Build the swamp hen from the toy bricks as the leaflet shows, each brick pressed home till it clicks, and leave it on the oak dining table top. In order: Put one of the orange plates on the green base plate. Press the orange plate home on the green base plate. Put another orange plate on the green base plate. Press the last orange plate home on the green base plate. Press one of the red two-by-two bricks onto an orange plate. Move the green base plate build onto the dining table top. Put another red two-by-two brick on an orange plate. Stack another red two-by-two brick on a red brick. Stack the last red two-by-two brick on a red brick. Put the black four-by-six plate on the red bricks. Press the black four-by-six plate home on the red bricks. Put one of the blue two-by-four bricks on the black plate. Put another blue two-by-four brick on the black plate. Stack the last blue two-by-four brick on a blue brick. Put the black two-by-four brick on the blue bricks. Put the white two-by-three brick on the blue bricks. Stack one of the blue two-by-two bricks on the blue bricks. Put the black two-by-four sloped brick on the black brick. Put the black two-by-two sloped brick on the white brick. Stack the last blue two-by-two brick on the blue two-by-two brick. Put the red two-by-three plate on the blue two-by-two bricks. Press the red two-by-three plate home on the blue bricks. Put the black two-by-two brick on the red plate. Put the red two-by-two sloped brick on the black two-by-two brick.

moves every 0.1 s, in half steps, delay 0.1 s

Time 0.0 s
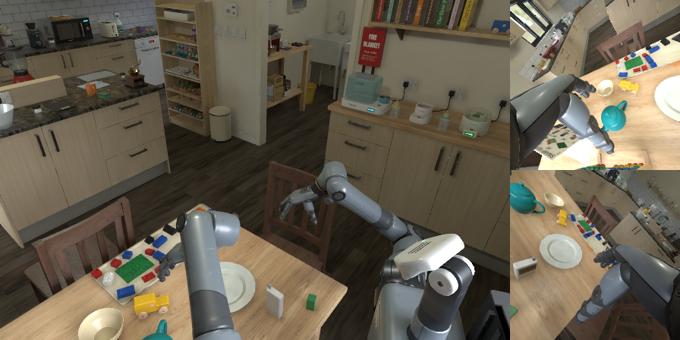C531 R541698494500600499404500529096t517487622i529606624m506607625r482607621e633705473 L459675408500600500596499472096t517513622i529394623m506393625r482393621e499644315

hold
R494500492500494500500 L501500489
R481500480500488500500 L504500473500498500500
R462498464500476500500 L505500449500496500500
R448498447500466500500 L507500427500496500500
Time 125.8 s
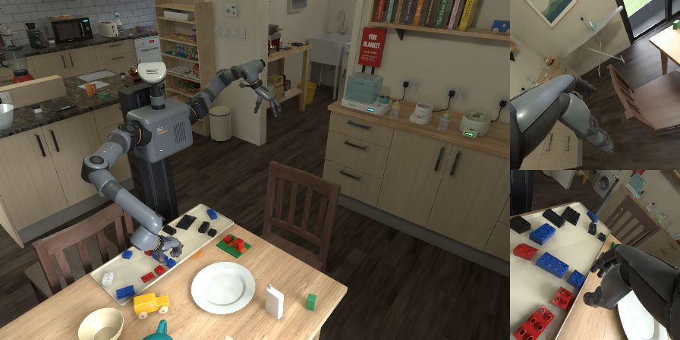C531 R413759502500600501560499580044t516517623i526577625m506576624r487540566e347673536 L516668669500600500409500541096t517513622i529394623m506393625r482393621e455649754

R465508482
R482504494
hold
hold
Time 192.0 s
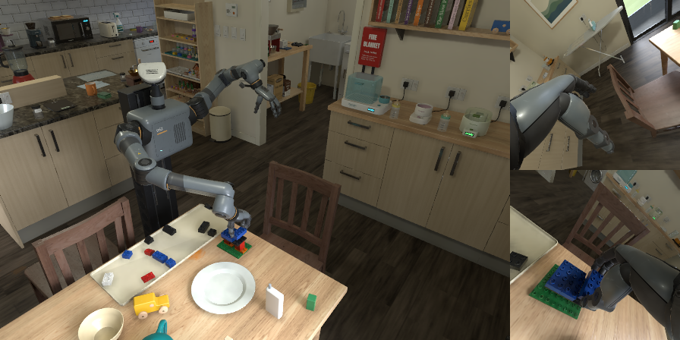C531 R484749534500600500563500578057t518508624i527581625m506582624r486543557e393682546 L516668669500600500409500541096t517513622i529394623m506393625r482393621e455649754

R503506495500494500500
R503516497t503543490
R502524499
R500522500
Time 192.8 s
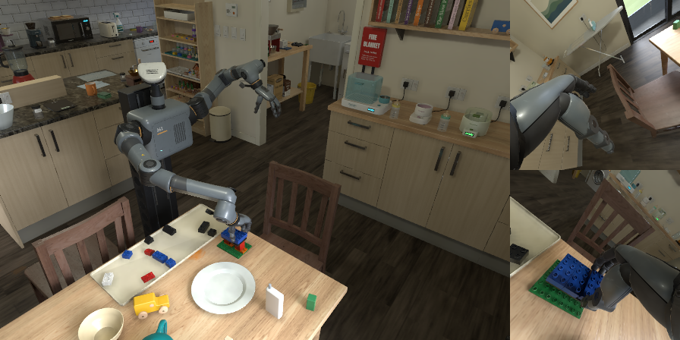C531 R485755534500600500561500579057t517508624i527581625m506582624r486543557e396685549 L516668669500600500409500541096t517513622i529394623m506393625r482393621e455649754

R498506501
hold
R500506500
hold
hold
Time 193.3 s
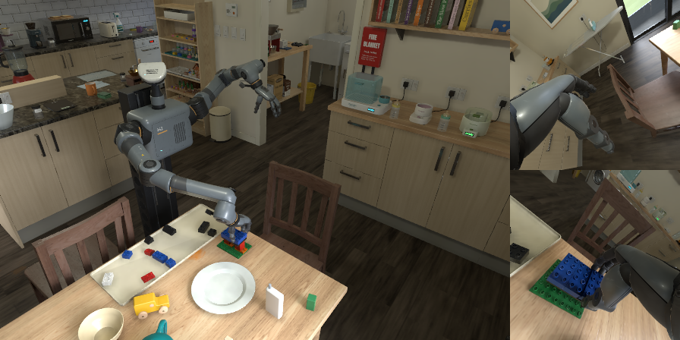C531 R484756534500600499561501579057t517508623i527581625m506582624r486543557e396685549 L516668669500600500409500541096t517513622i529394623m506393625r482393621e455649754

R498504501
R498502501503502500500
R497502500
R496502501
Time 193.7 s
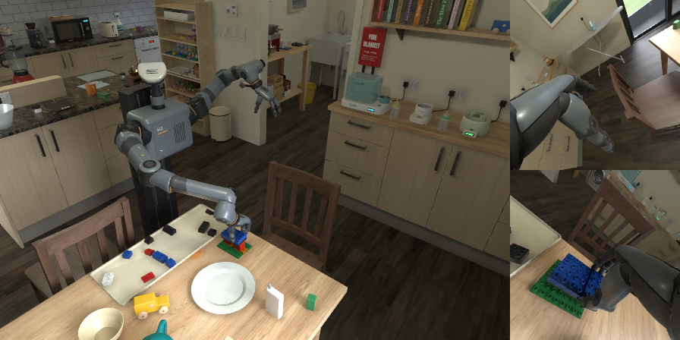C531 R484756534500600500561500579057t516508623i527581625m506582624r486543557e396685549 L516668669500600500409500541096t517513622i529394623m506393625r482393621e455649754

R496504501500502500500
Rt505542490m500480495
R497502500
R497504500
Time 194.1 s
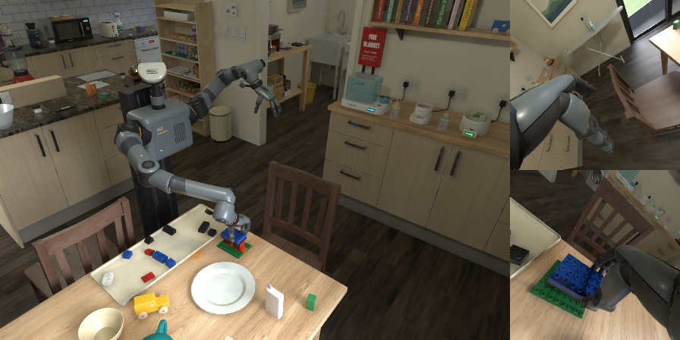C531 R484756534500600500562500578057t516508623i527581625m506582624r486543557e394685548 L516668669500600500409500541096t517513622i529394623m506393625r482393621e455649754

R500512500
R500520500
R503528497
R506536495
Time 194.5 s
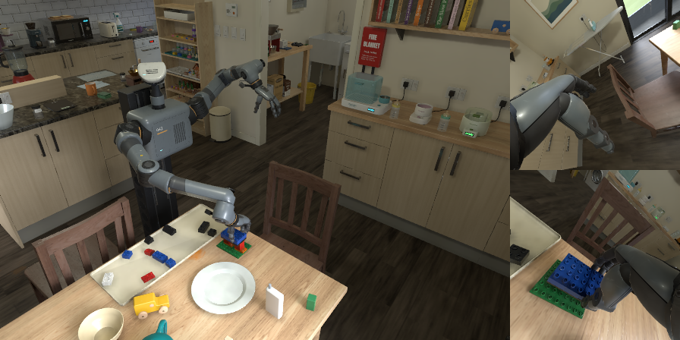C531 R484756534500600500562500578057t517508623i527581625m506582624r486543557e395686548 L515668669500600500409500541096t517513622i529394623m506393625r482393621e455649754

R503538495t503542490i498479496
R502536496
R501536494
R501536494
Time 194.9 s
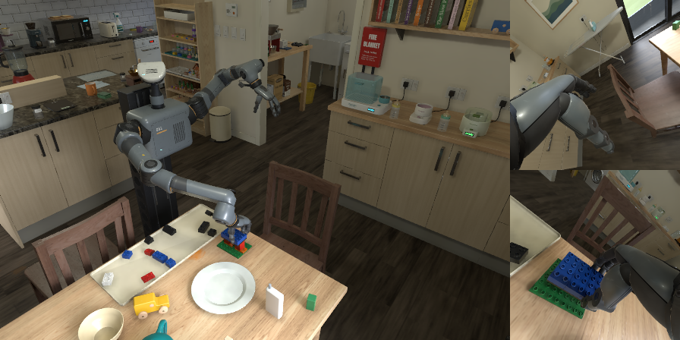C531 R484757534500600499562500578057t517507623i527580624m506581624r486543557e397687550 L515668670501600499409501541096t517513622i529394623m506393625r482393621e455649754

R499536496
R496536498
hold
hold
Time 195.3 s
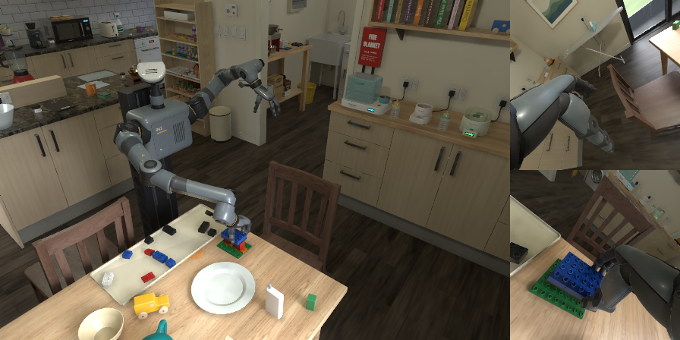C531 R484757534501600499562500578057t517507623i527580624m506581624r486543557e396687550 L515668670501600499409501541096t517513622i529394623m506393625r482393621e455649754

R496532498
R496528498
R496528498
hold
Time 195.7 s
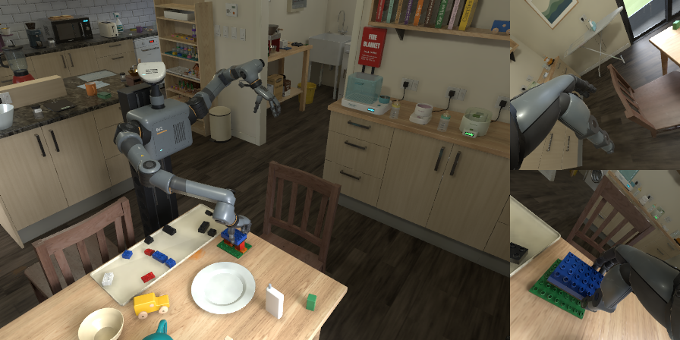C531 R484757534501600499563500578057t517507623i527580624m506581624r486543557e396687549 L515668670500600500409501541096t517513622i529394623m506393625r482393621e455649754

hold
R496514498t502533495i499485498m500486497
R496502498t501511500i500495500m500495500e496492495
R497500500t500499500i500501500m500500499
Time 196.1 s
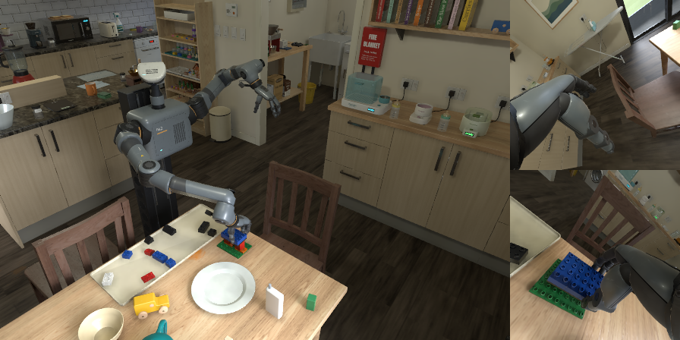C531 R484757534500600499563500578057t516507623i527580624m506581624r486543557e395687549 L515668670500600500409500541096t517513622i529394623m506393625r482393621e455649754

R497500500t500499500i500501500m500501500
Rt500499500i500502500m500501500
Rt500498500i500502500m500502500
Rt500496500i500505500m500505500r500499501
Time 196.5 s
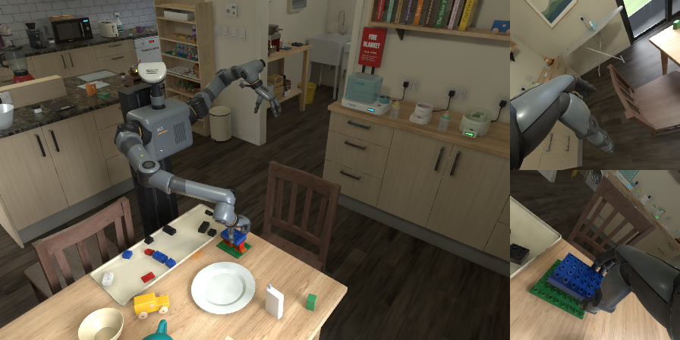C531 R484757534500600500562500578062t516504623i527583624m506583624r486543557e395685548 L516668669500600500409500541096t517513622i529394623m506393625r482393621e455649754

R500498500t501496500i501507500m500509500r500499505
R500482500t501499500m500506500
R497462500t500506500i500495500m500496500r500498509
R482446497t500512500i499488500m500488500r500499506
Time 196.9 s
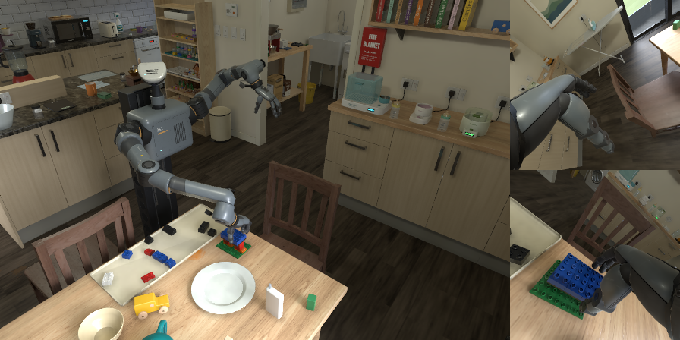C531 R484756534500600500562500578073t517501623i527589624m506590624r487541560e394685548 L516668669500600500409500541096t517513622i529394623m506393625r482393621e455649754

R462440492500498500500t500514500i499488500m500488500
R433458485t500507500i500498500m500499500e423470460
R408484480500496500500t501518498i499493499m500494499r500500498e410476460
R396502477t500502500i500498500m500497500r500500501e405484467
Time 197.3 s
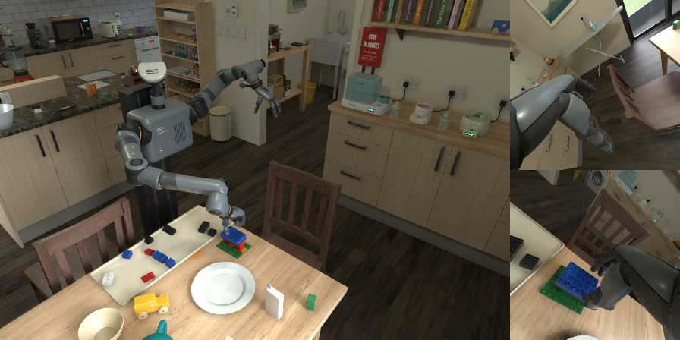C531 R476744532500600500562500579049t517514623i526578625m506579624r487540566e383679541 L516668669500600500409500541096t517513622i529394623m506393625r482393621e455649754

R393504477501496502500t500506500i500495500r500499500e403488477
R394508479501496502500t501516497i499491499m500490498r500500498e412488485
R397512479503496500500t500498501i500501501m500500501r500500501
R398520478503496500500r500500501
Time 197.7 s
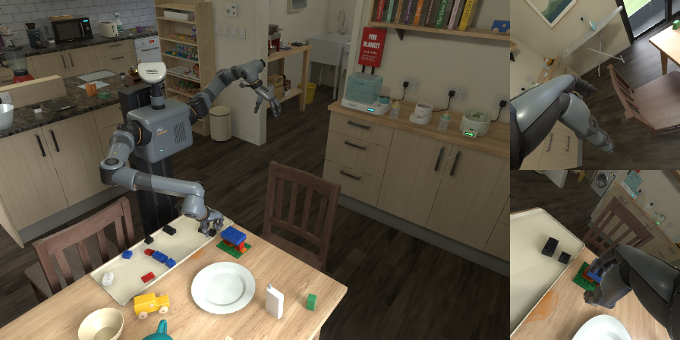C531 R453745527500600499559501580035t517523623i526573624m506575624r487540566e361675536 L516668669500600500409500541096t517513622i529394623m506393625r482393621e455649754

R398526478500496500500t499488502i501506501r500500502
R400530476500496500500
R401532478501496502500
R402534480501496502500e446488511
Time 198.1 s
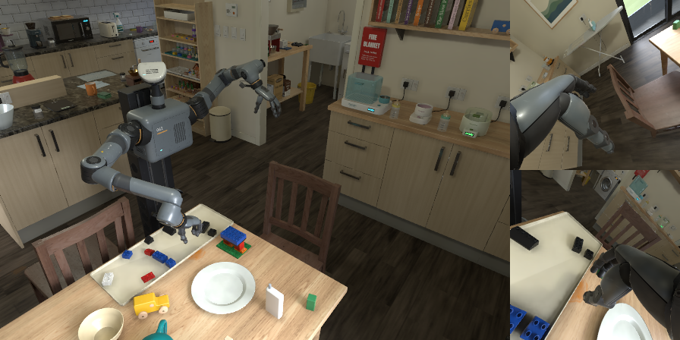C531 R431750523501600500557500582042t517518624i526576625m506576625r487540567e344674536 L516668669500600500409500541096t517513622i529394623m506393625r482393621e455649754

R404534478e449482514
R411532480500498500500
R421528483500496500500
R440520487
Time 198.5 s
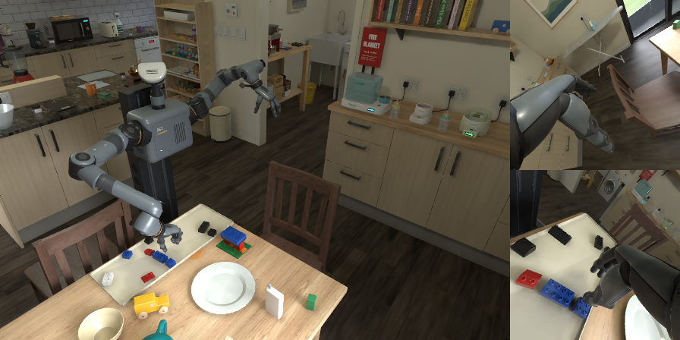C531 R410757518501600500555500583043t517517624i526576625m506576625r487540567e333671539 L516668669500600500409500541096t517513622i529394623m506393625r482393621e455649754

R461514491
R483508496
R496502498
hold
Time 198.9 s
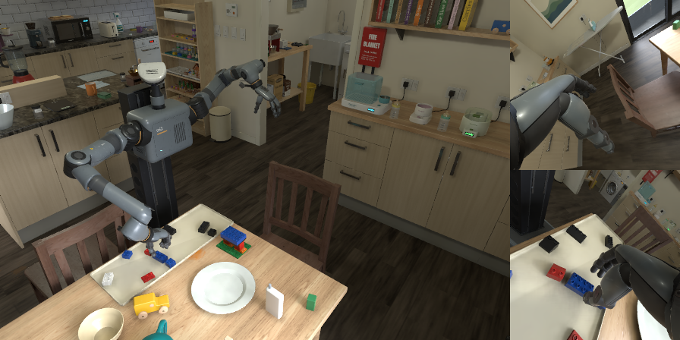C531 R401760516501600500554500584043t517517624i526576625m506576625r487540567e329670540 L516668669500600500409500541096t517513622i529394623m506393625r482393621e455649754

hold
R494512508501500502500
R487524513
R489530509
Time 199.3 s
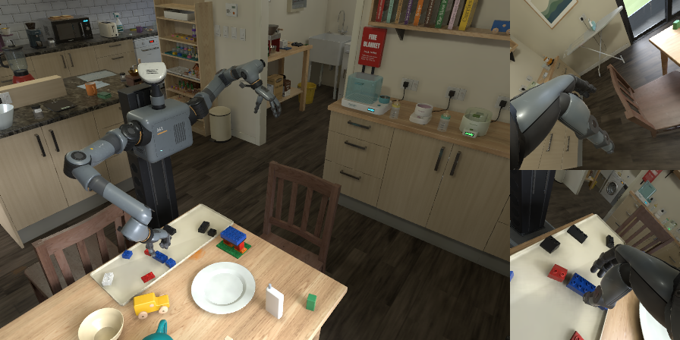C531 R400762517500600500554500584043t517517624i526576625m506576625r487540567e329670540 L516668669500600500409500541096t517513622i529394623m506393625r482393621e455649754

R497530503
R502528499
R502524499t500505500i500496500m500497500
R500516500t500507500i499494500m500495500
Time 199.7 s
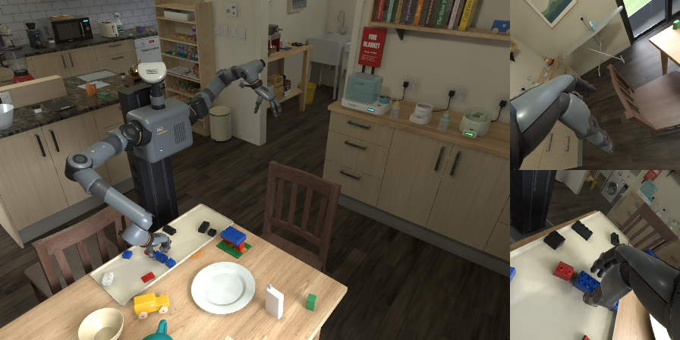C531 R399768518500600501554500584043t517517624i526576625m506576625r487540567e330673540 L516668669500600500409500541096t517513622i529394623m506393625r482393621e455649754

R500508500i499494500m500494500
R500504500t500506500i499494500m500494500
Rt500505500i499494500m500494500
Rt500500499i500498500m500494500
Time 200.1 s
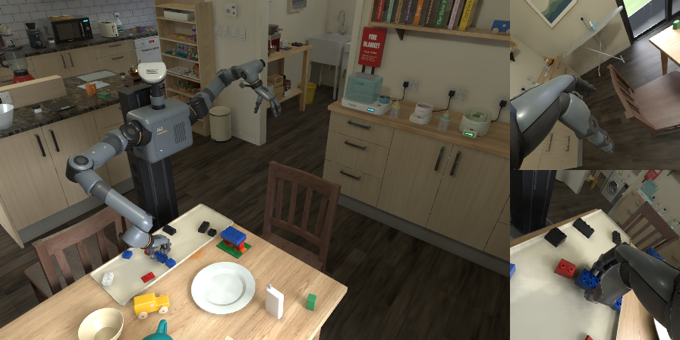C531 R399770518500600500554500584030t517524624i526570625m506570625r487540567e330675539 L516668669500600500409500541096t517513622i529394623m506393625r482393621e455649754

Rt501508498i500495498m500496498r500500499
Rt502524493i499488497m500491496r500500497
R500500500t504538486i499482494m500485493
R501496502t505540483i498481493m500483492r500500497
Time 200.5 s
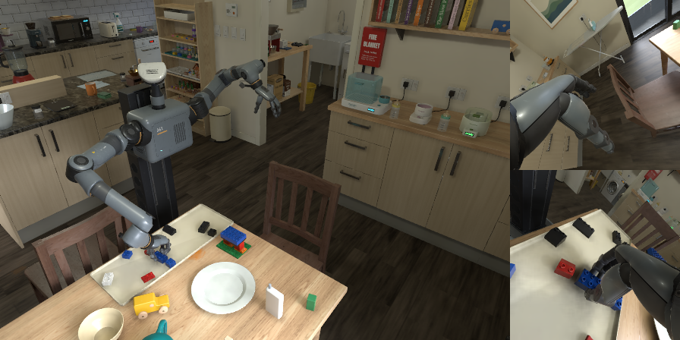C531 R399770518500600500554500584027t516525623i525568625m506568624r487540565e330675539 L516668669500600500409500541096t517513622i529394623m506393625r482393621e455649754

R501490502i498479493m500481492r500500497
R500480500r500500497
R498472501r500500497
R497464500r500500497
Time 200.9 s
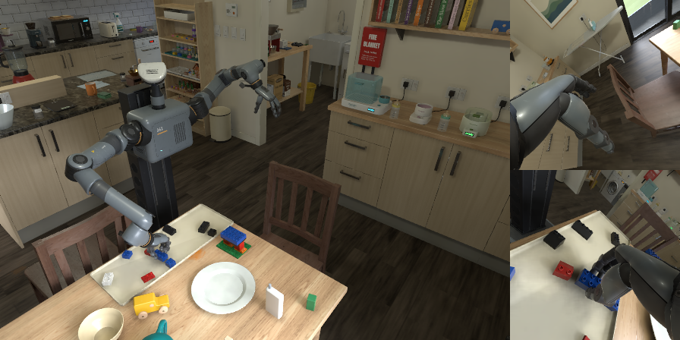C531 R399767518500600500554500584025t516526623i525568625m506568624r487540561e330674540 L516668669500600500409500541096t517513622i529394623m506393625r482393621e455649754

R500462500
R500476500r500501497
R500492500
hold
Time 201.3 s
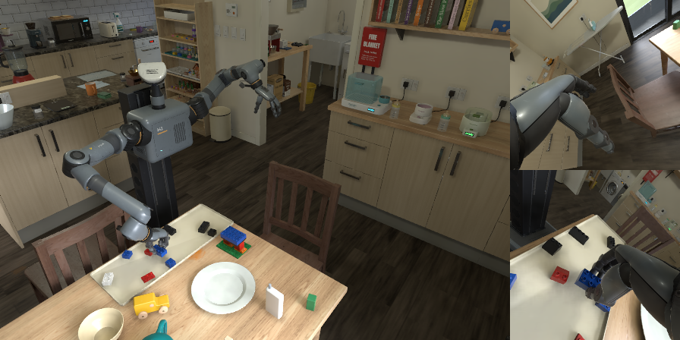C531 R399761518500600500554500584025t516526623i525568625m506568625r487541558e328670540 L516668669500600500409500541096t517513622i529394623m506393625r482393621e455649754

Rr500501499
R501500502500502500500
R514494504500508500500
R532490507500518500500
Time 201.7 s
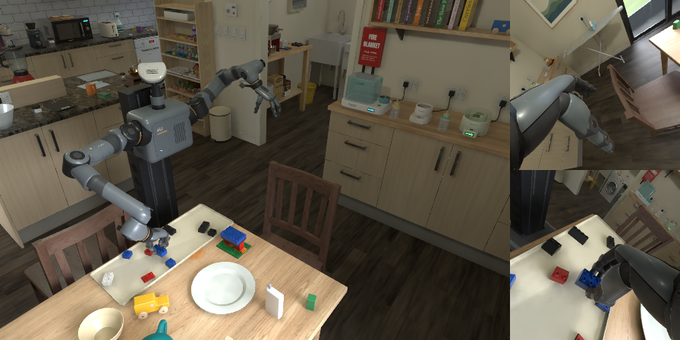C531 R400761518500600500555500583025t516526623i525568625m506568625r487542557e328670540 L516668669500600500409500541096t517513622i529394623m506393625r482393621e455649754

R556482511500530500500
R574476514500540500500e510490497
R587472514500548500500e515486496
R592470517500552500500
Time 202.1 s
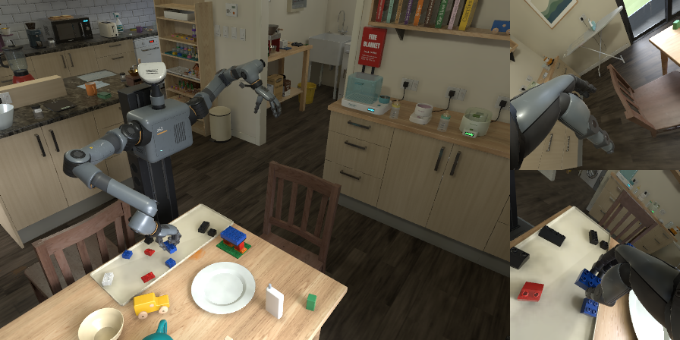C531 R413757520499600501574500567025t516526623i525568625m506568625r487542557e329669540 L516668669500600500409500541096t517513622i529394623m506393625r482393621e455649754

R593470519500554500500
R595472517500556500500
R595472517499556498500
R595476517497556500500
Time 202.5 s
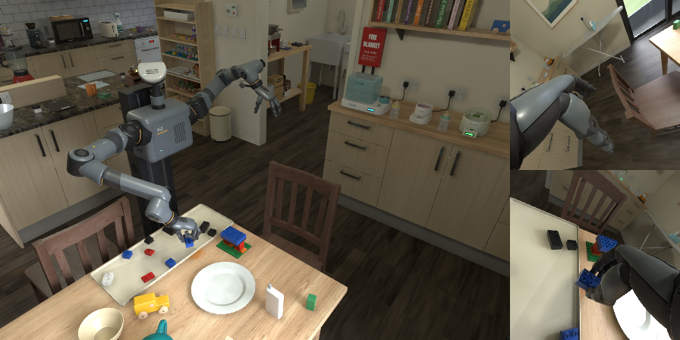C531 R433751524499600501595501532025t516526623i525568625m506568625r487542557e334667539 L516668669500600500409500541096t517513622i529394623m506393625r482393621e455649754

R596480516497556500500
R599482516499554498500
R601488518500554497500
R601494518499556498500
